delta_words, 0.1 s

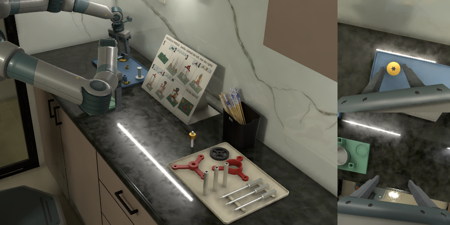R -234 1004 1717, 0 100 0, 60 0 -80, 105. L -246 1105 2438, 11 99 13, 79 0 -61, 65. Base. Camera 1140, 1 52 85, 100 -1 0

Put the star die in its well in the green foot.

R right 0 L down 14 away 1 tipaway 0 B500500500
